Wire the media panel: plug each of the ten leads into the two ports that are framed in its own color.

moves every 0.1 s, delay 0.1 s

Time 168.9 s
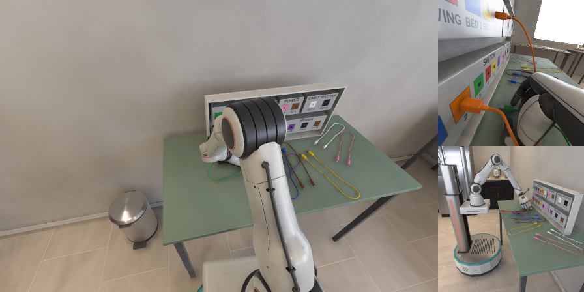C544 R530680415511586549599485505017t524537655i525591657m509561604r486557593l470555584e515553315

R496497498t501505500
R497499498t501504500
R497500499t500503499
R498500499
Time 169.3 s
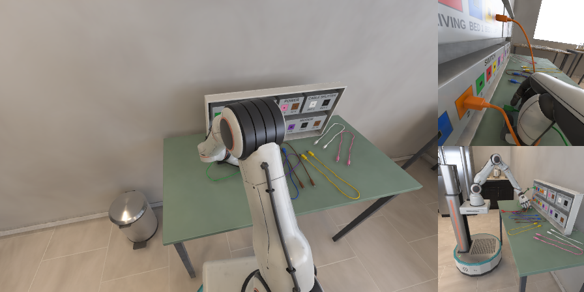C544 R528680414511586549599484505011t525543655i525591657m509562605r486557594l469555584e514553315

hold
hold
hold
Rt499499500
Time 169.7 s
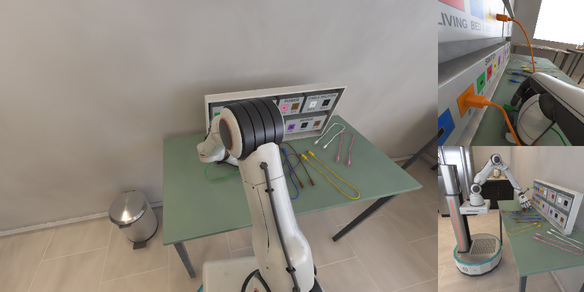C544 R528680414511586549599485505010t525545654i525591657m509562605r486557594l469555584e514553314

hold
Rt499498500
hold
hold
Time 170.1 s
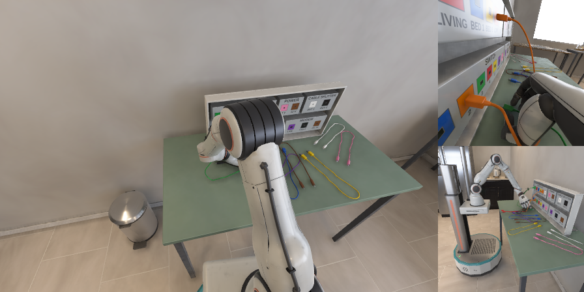C544 R528680414511586549599485505011t524543654i525591657m509562605r486557594l469555584e514553314

R498499500
R497499500
R496500500
R496500500
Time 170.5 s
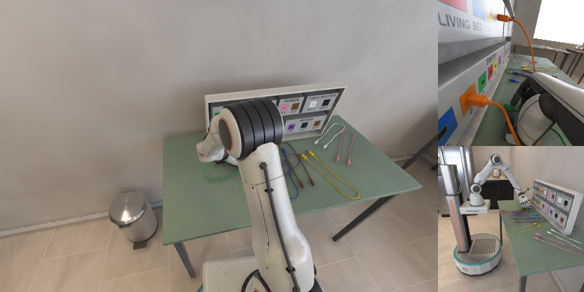C544 R526680415511586549599485505012t524543654i525591657m509562605r486557594l469555584e513553315

R496500499
R497501498
Rt500499501
hold
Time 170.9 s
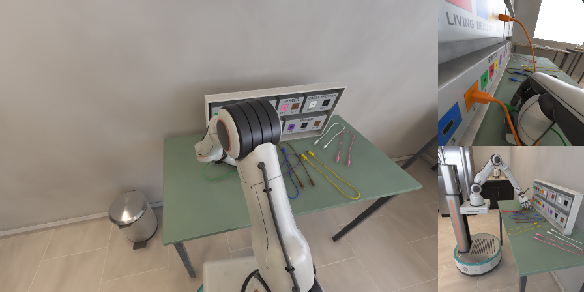C544 R525680415511586549599485505012t524543655i525591657m509562605r486557594l469555584e513554315

hold
R500499501
R501499504
R501499505
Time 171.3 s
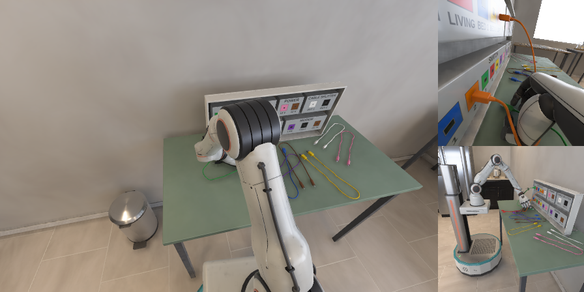C544 R525680416511586549599485505012t524543655i525591657m509562605r486557594l469555584e513554315

R501499505t500503500i500497500
R501497503t500505499i500495500
R500496500
R499496499500500500500t500503500i500496500
